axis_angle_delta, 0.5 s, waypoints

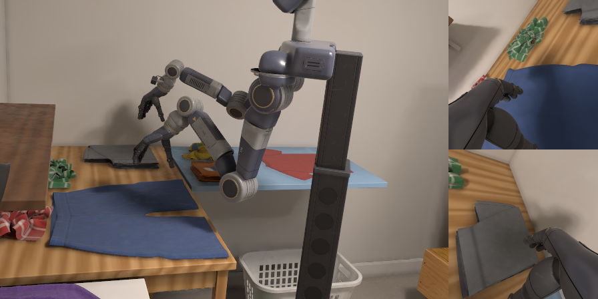R 640 -356 1023, -9 2 -100, 95 -29 -9, 96, tips 15 -12 123, 21 106 124, 4 106 125, -13 107 122, -28 104 102. L 462 72 975, 0 0 -100, -100 0 0, 96, tips 15 12 123, 21 -106 124, 4 -106 125, -13 -107 122, -28 -104 102. Base. Camera -79 1610 1493, 19 -94 -27, -97 -22 9

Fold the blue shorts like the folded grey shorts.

right position: 1.4 3.0 0.1; rotation: 0.03 -0.13 0.99 2.5; thumb: 0.0 0.0 0.0
left position: 0.0 0.0 0.0; rotation: -0.71 -0.70 0.06 0.1
base: 0.3 0.1 -2.7
